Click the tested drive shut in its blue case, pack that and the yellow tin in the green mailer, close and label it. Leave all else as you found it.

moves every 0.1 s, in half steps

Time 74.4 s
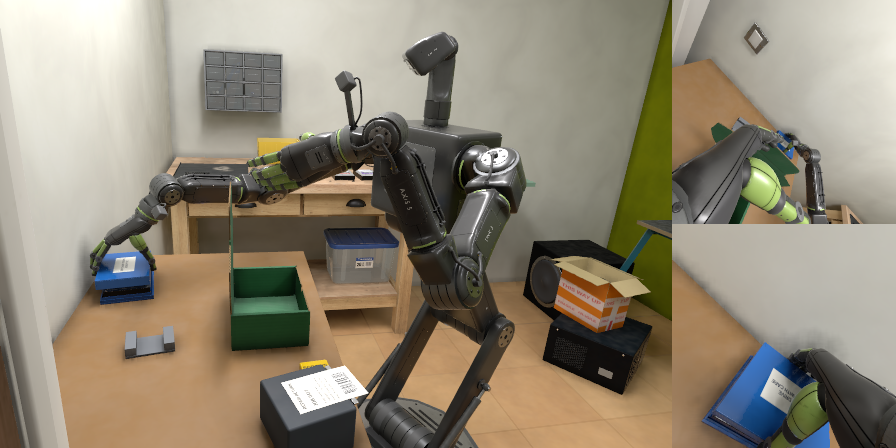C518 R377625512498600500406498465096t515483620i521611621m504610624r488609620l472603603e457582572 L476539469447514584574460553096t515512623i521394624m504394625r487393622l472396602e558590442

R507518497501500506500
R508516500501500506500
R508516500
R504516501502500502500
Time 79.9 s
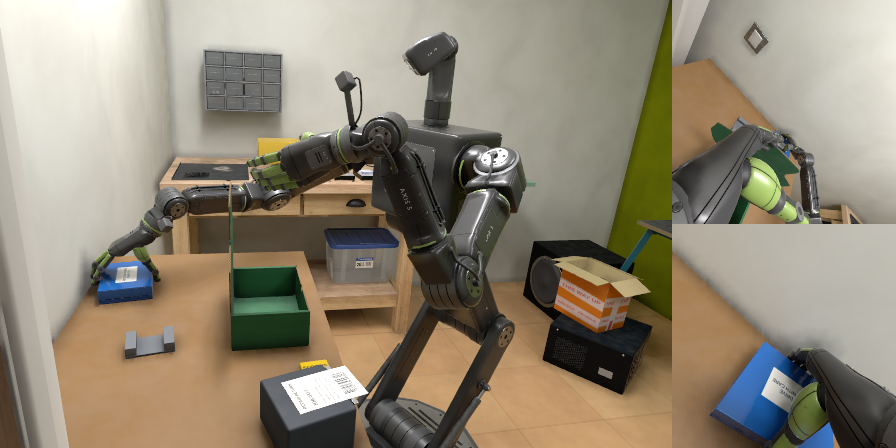C518 R377632512495600496407494463096t516476617i521618618m504615621r488615617l472606601e459587575 L476539469447514584574460553096t515512623i521394624m504394625r487393622l472396602e558590442

R504496501t499501500i500499500
R504492501t501502501i500498501r500501499l500504497
R503474503
R502454502499500504500t500501501e491486510
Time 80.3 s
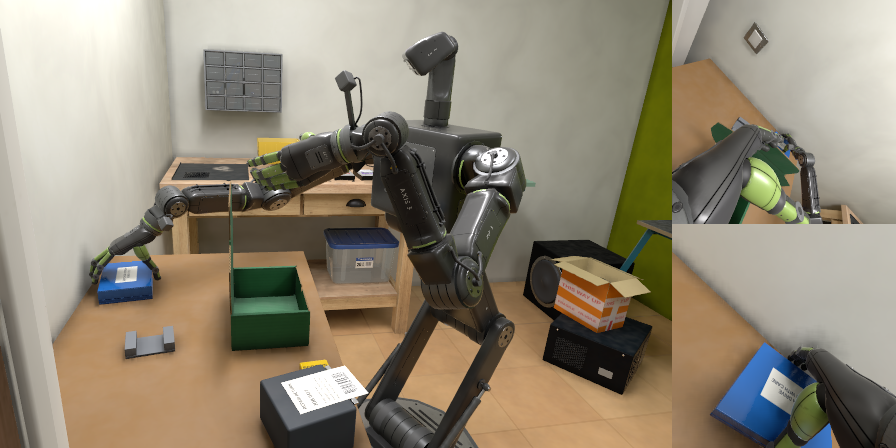C518 R377630512495600495407494463096t515477617i521617618m504617619r488617616l472613596e459587576 L476539469447514584574460553096t515512623i521394624m504394625r487393622l472396602e558590442

R503446507494500515500
R505452513493500523500
R507464514492500525500
R504472511493500523500
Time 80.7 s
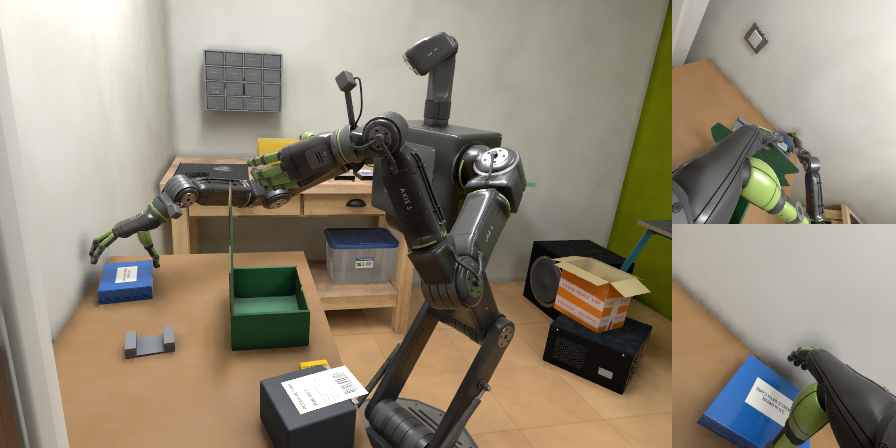C518 R377621514481598491409479464096t515477617i521616618m504617619r488617615l472614595e459589585 L476539469447514584574460553096t515512623i521394624m504394625r487393622l472396602e558590442

R502480509494500519500
R503486507497500514500
R503492503498500508500
hold
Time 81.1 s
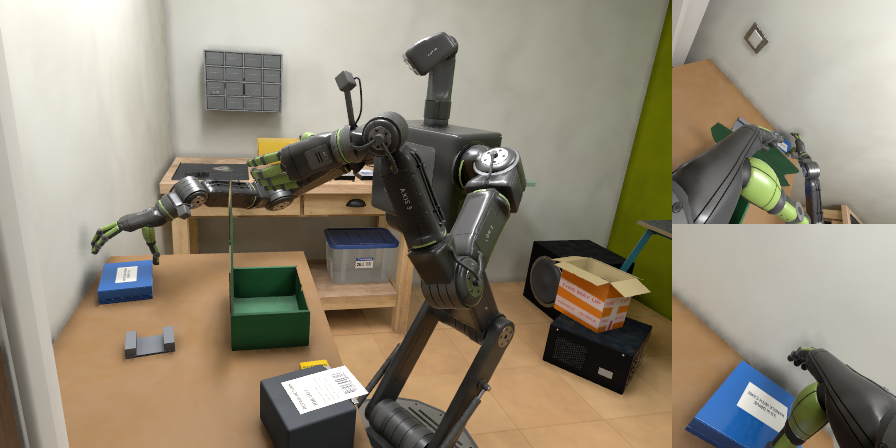C518 R377618515470595488412468465096t515477617i521616618m504617619r488617615l472614595e460592589 L476539469447514584574460553096t515512623i521394624m504394625r487393622l472396602e558590442

hold
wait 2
Rt505503501i500501500
Rt533523505i501509495m500505500r500502499l499500500
Rt558555496i503516490m500517496r499508497l497502498
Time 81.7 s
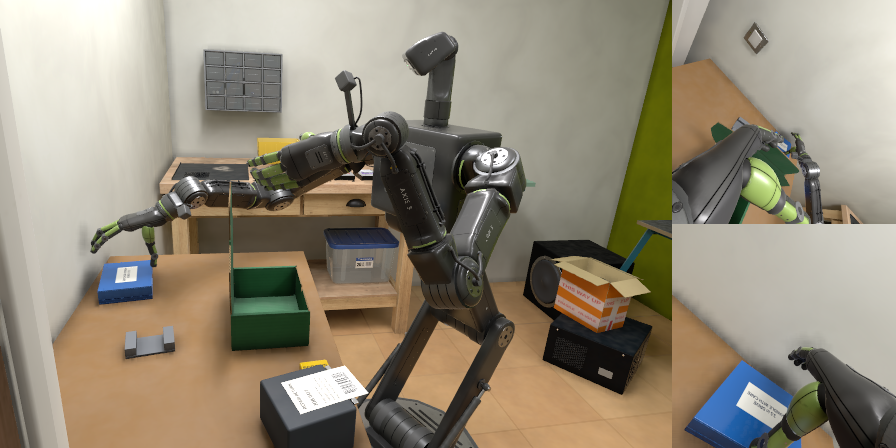C518 R377618515470595488412468465096t535489622i522622615m504620619r488618615l472613596e460592589 L476539469447514584574460553096t515512623i521394624m504394625r487393622l472396602e558590442

Rt557583476i504519486m500526490r497519490l493506494
Rt521595457i504518484m500529484r496520488l491508492
Rt488574461r496514490l490510489
Rt477542477r498508493l494506493
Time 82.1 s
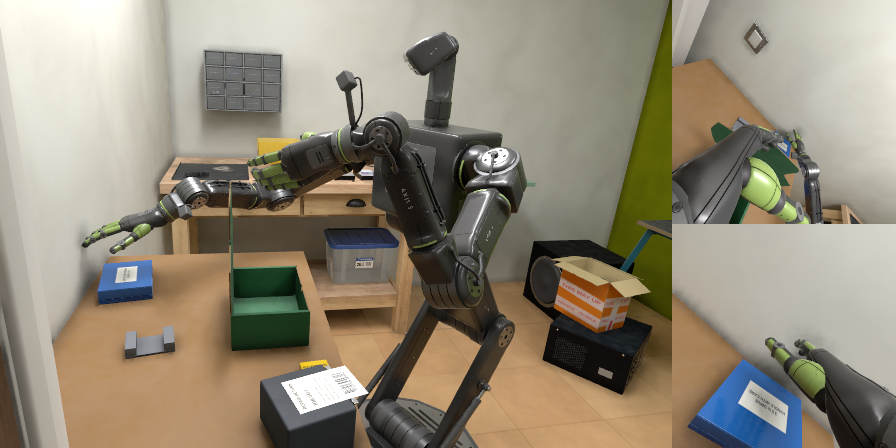C518 R378618515470595488412468465035t571593579i526642598m504643612r483640602l462621588e460592589 L476539469447514584574460553096t515512623i521394624m504394625r487393622l472396602e558590442

Rt485515493i499498502m500506495
Rt493496506i494477520m499486508r500494505l499499500
Rt491480513i491445530m499438512r502454520l502479515
Rt481466512i492419523m501406483r505411501l510437513
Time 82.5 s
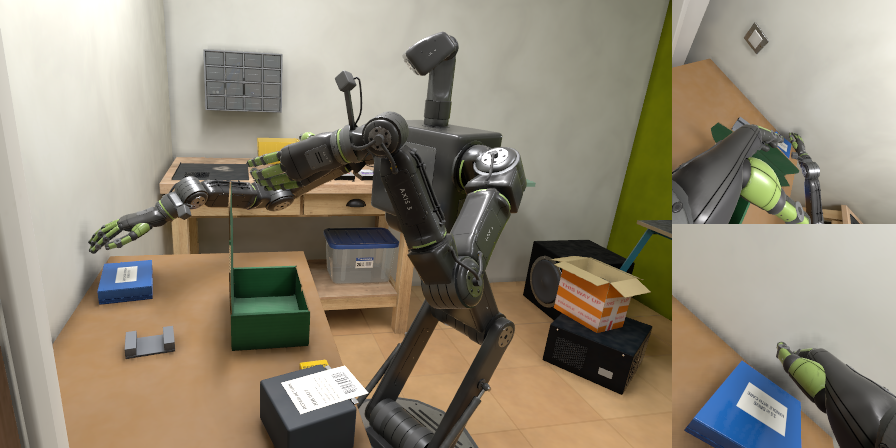C518 R377618515470595488412468465001t555588587i518606624m503602626r484613617l462610596e460592589 L475539469447514584574460553096t515512623i521394624m504394625r487393622l472396602e558590442

Rt470457500i496433508m503421457r507412463l516422484
Rt472464492m502463456r505448451l513443461
Rt480476493l509479462
Rt490490495l503497482
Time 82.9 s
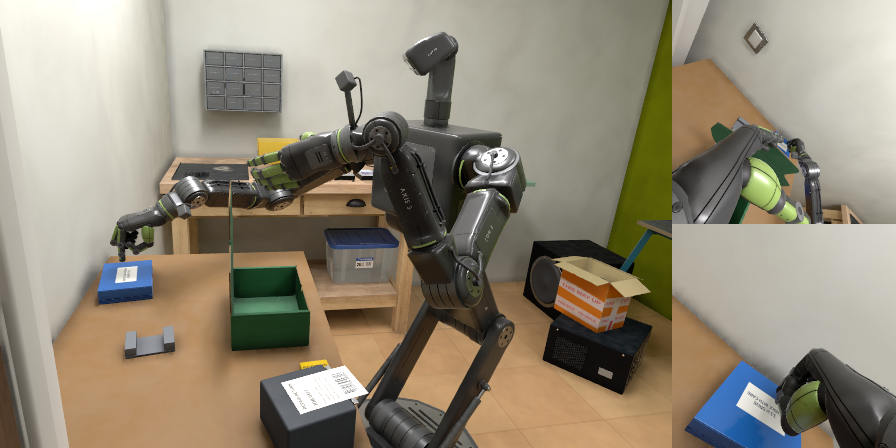C518 R377618515470595488412468465000t524547582i516553626m506543579r490540571l477539563e460592589 L476539469447514584574460553096t515512623i521394624m504394625r487393622l472396602e558590442

Rt496495498m500499498r500500494l501500494
R495502497t498498499i500501500m500499498
R481508494m500499498
R467514491i500501500m500500498
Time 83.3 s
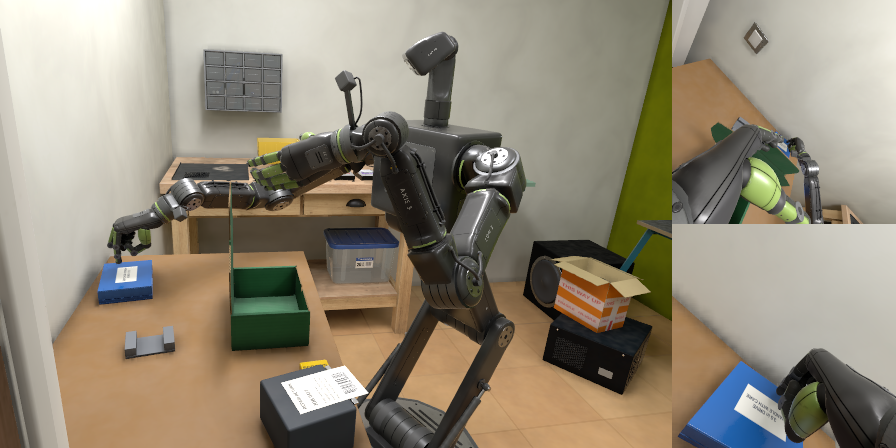C518 R374619514470595488412468465000t521544580i516553626m506542576r490540567l478539560e460592587 L476539469447514584574460554096t515512623i521394624m504394625r487393622l472396602e558590442

R460516487500500502500
R465522490i501495499
R481526494m500501499
R492526498
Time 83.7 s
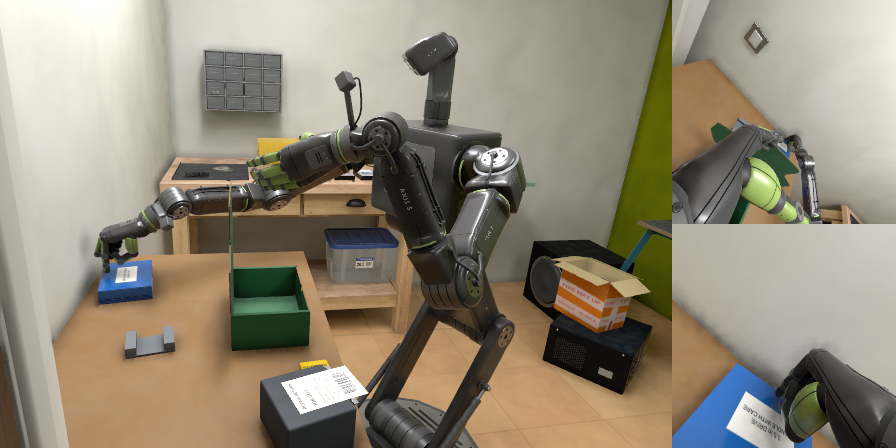C518 R367625512470595488412468465000t521544580i517549625m506543575r490540566l478539560e459589580 L476539469447514584574460553096t515512623i521394624m504394625r487393622l472396602e558590442

R500524502
R503520503
R503526503
R503528503
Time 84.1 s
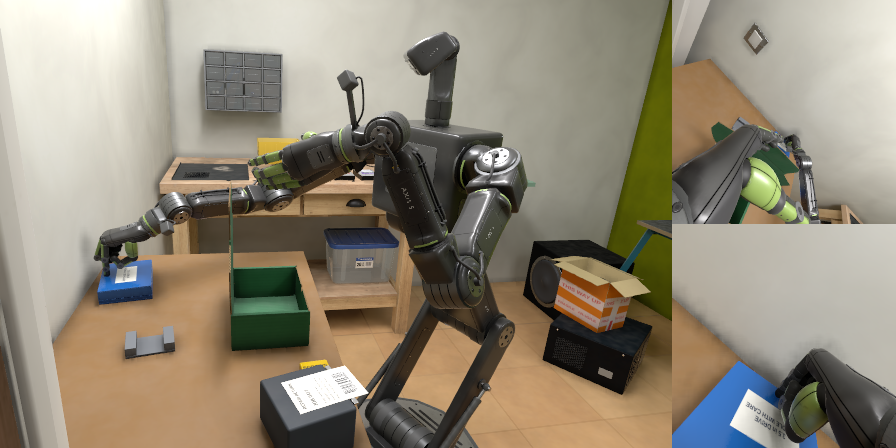C518 R367627512468594487413466465000t521544580i517549625m506544575r490540566l478539560e460590578 L476539469447514584574460554096t515512623i521394624m504394625r487393622l472396602e558590442

R503528503i500498499
R503516503
R503494503i500499500
R511478507i500501500
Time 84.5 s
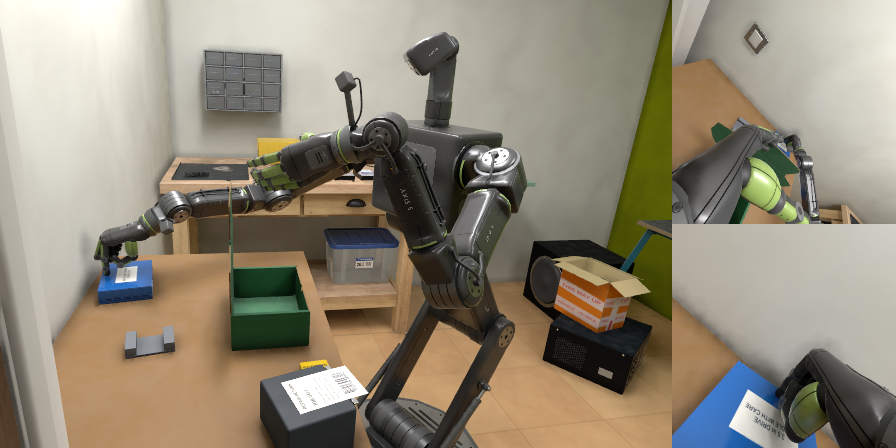C518 R367626512470594488412467465000t521544580i517548625m506544575r490540566l478539560e460589578 L475540469447514584574460553096t515512623i521394624m504394625r487393622l472396602e558590442

R530470513i499500500
R555474521i500499500e506520557
R577486530i500497499
R577500530i500499500
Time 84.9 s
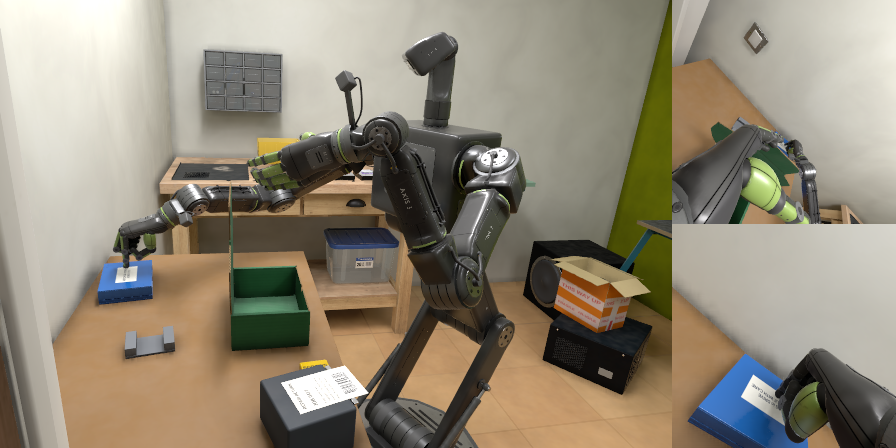C518 R379622517469594488412467465000t521544580i517546624m506544575r490540566l478539560e461594590 L476539469447514584574460553096t515512623i521394624m504394625r487393622l472396602e558590441

R561510522
R538520513
R518524504
R506522501
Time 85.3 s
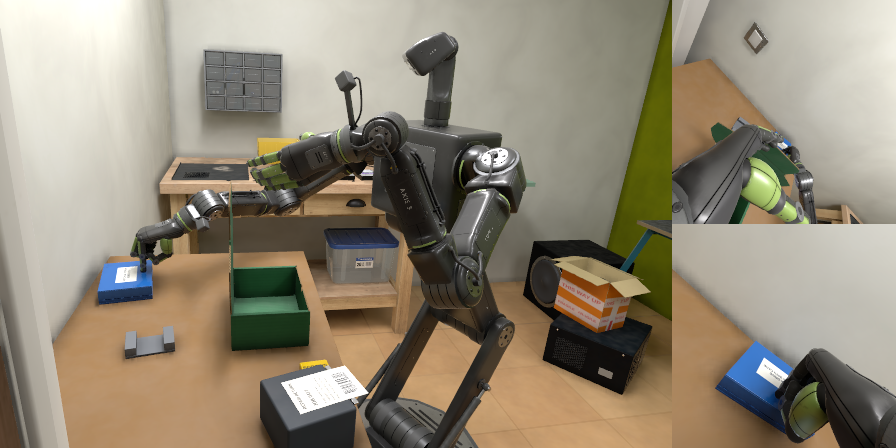C518 R385626519469594488412467465000t521544580i517547624m506544575r490540566l478539560e465599597 L476539469447514584574460553096t515512623i521394624m504394625r487393622l472396602e558590442

R502518500
R504524501
R502530500
R502532502
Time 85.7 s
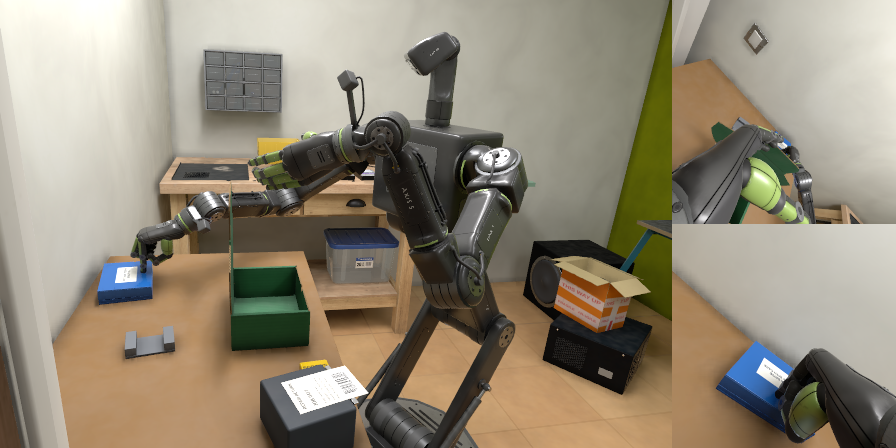C518 R386627519468594487413465465000t521544580i517547624m506544575r490540566l478539560e465599597 L476539469447514584574460553096t515512623i521394624m504394625r487393622l472396602e558590442

hold
hold
Ri500502501
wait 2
R502514500
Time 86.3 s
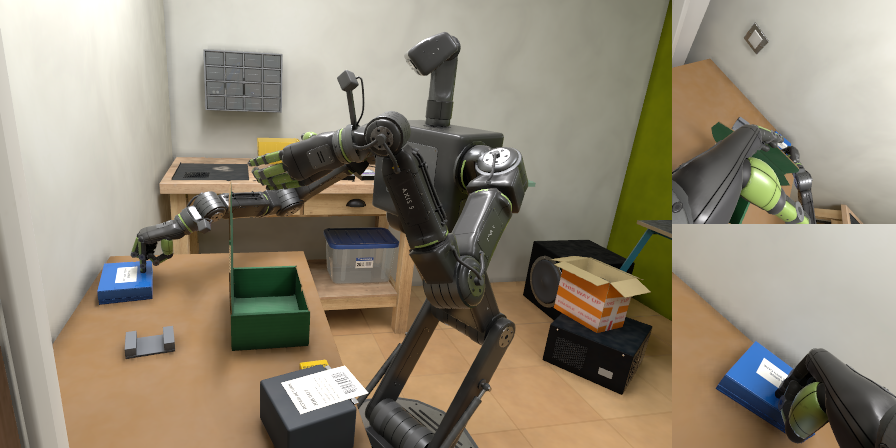C518 R386627519468594486413465465000t521544580i517548625m506544575r490540566l478539560e465599597 L476539469447514584574460553096t515512623i521394624m504394625r487393622l472396602e558590442

R502498500
R500484500
R502472502502500498500
R503474503i500499500
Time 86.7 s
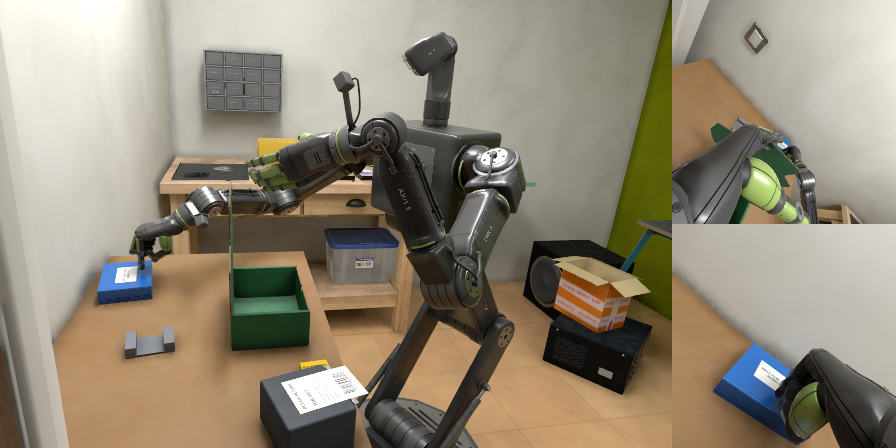C518 R385624519470595488412468465000t521544580i517549625m506544575r490540566l478539560e464598597 L475539469447514584574459553096t515512623i521394624m504394625r487393622l472396602e558590442

hold
hold
hold
hold
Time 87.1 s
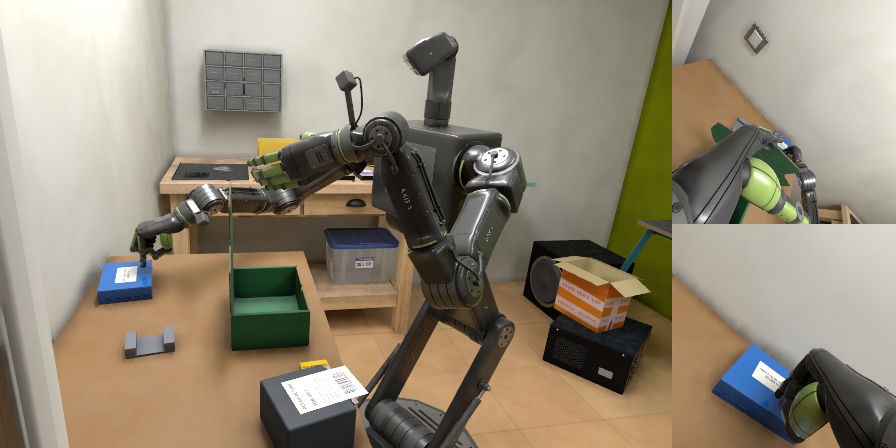C518 R386623519470595488412468465000t521544580i518547624m506544575r490540566l478539560e464598597 L476539469447514584574460554096t515512623i521394624m504394625r487393622l472396602e558590441

hold
R485496493
R468494487
R451494481
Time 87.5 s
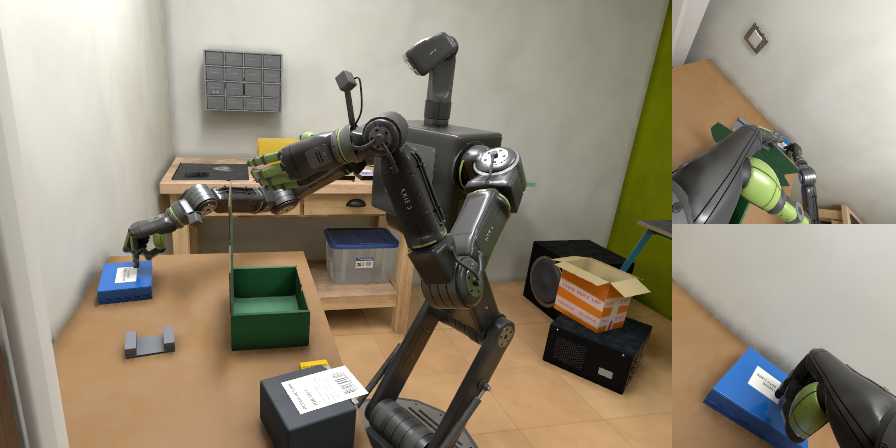C518 R381623517470595488412468465000t521544580i518547624m506544575r490540566l478539560e463596594 L476539469447514584574460554096t515512623i521394624m504394625r487393622l472396602e558590441

R442496476
R442496476
R449496482
R466506488
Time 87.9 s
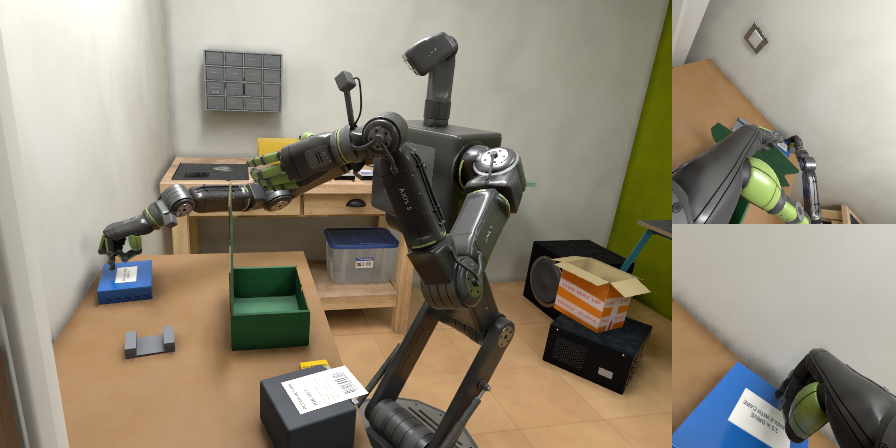C518 R368623513470595488412468465000t521544580i518547624m506544575r490540566l478539560e459590582 L476539469447514584574460553096t515512623i521394624m504394625r487393622l472396602e558590442

R483520494500502502500
R496526499
R502526500
R504526501
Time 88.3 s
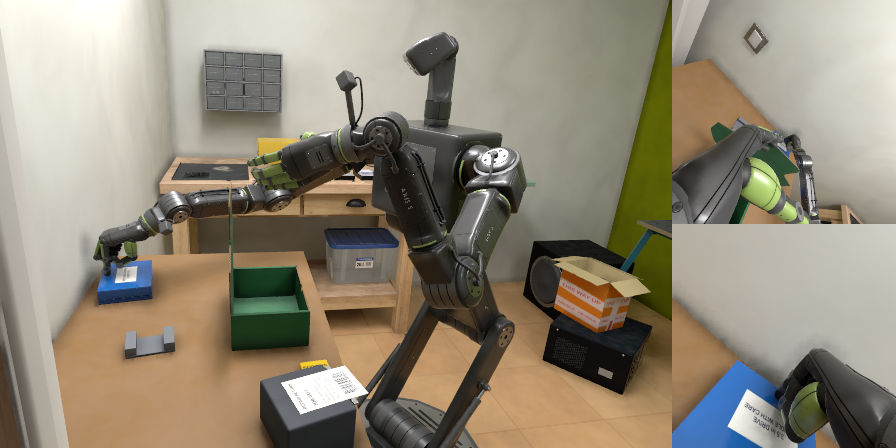C518 R367627512469594488412466465000t521544580i518547624m506544575r490540566l478539560e460589578 L476539469447514584574460553096t515512623i521394624m504394625r487393622l472396602e558590441

R504536501
R503538503
R503532503i499502501
R502510502
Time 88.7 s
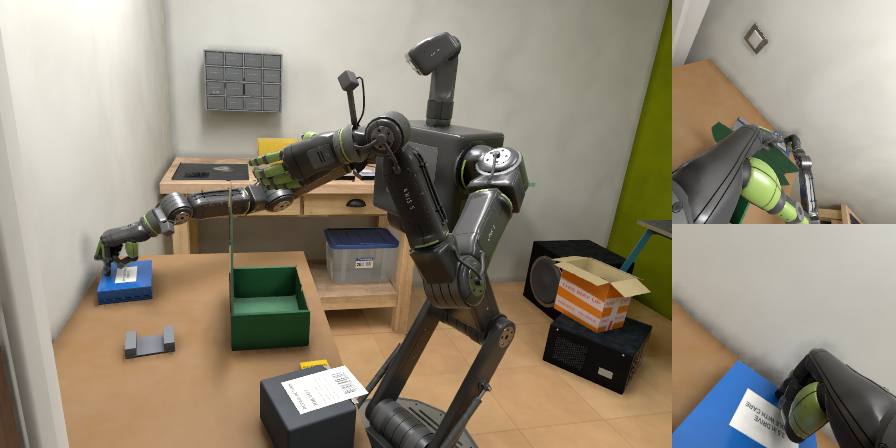C518 R367627512468594487413465466000t521544580i517548625m506544575r490540566l478539560e460590578 L476539469447514584574460553096t515512623i521394624m504394625r487393622l472396602e558590442

R505486503e493492513
R519474508
R540466515
R568478528i500499500
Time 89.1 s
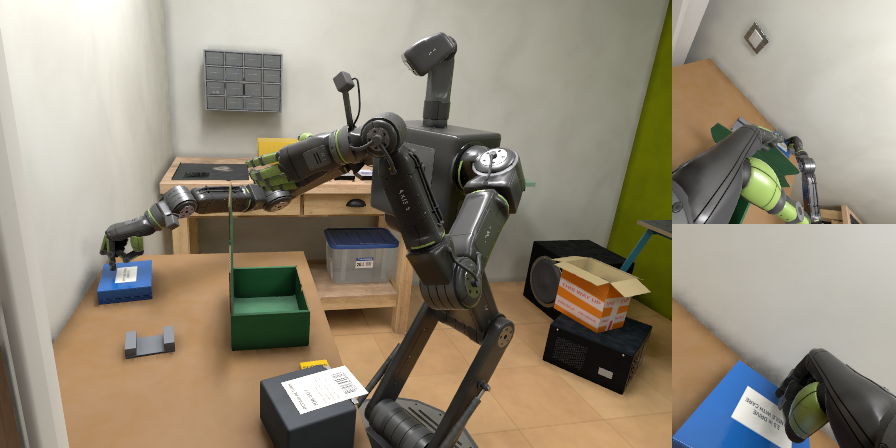C518 R372622514469594489412467465000t521544580i517549625m506544575r490540566l478539560e459591584 L475539469447514584574460553096t515512623i521394624m504394625r487393622l472396602e558590441

R583490531
R572506527
R549516517
R525524508
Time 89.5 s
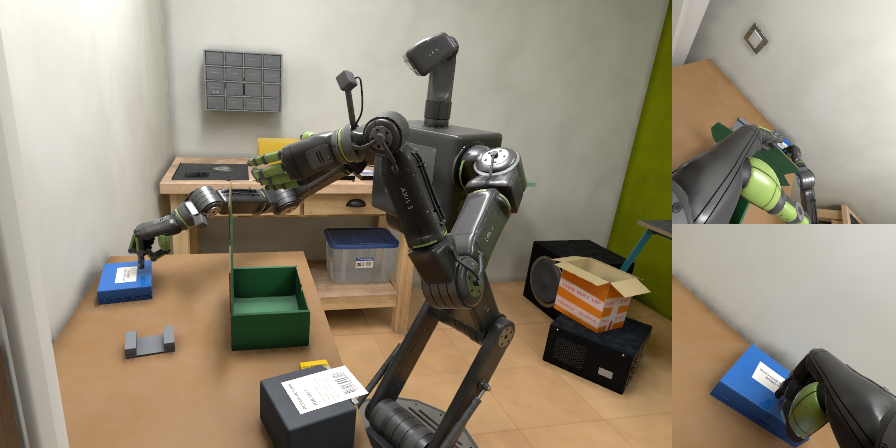C518 R385625519469594489412467465000t521544580i517547624m506544575r490540566l478539560e464598596 L476539469447514584574460554096t515512623i521394624m504394625r487393622l472396602e558590441

R510526502
R504524501
R504526501
R504534501
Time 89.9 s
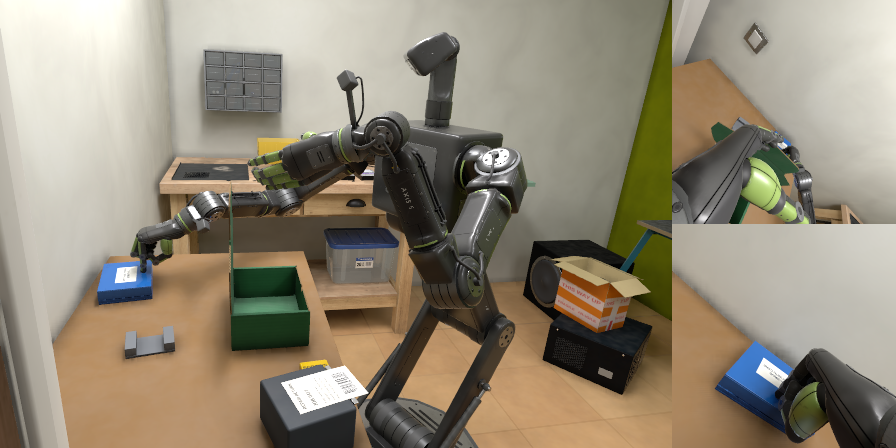C518 R386627519468594487413465466000t521544580i517547624m506544575r490540566l478539560e465599597 L476539469447514584574460553096t515512623i521394624m504394625r487393622l472396602e558590441

R502540500i500502501
hold
R502542502503500495500
hold
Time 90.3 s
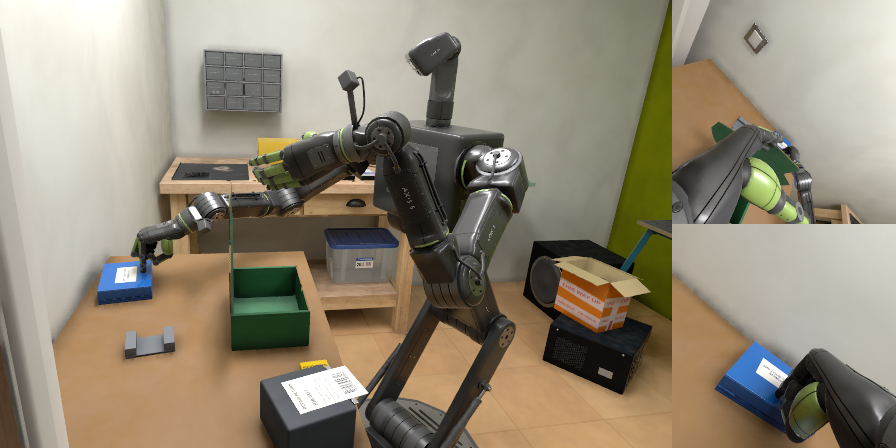C518 R386626519467593486413464466000t521544580i517547624m506544575r490540566l478539560e465600597 L477539469447514584574460553096t515512623i521394624m504394625r487393622l472396602e558590442

hold
R502522500
R500504500506500493500
R491482494507500487500
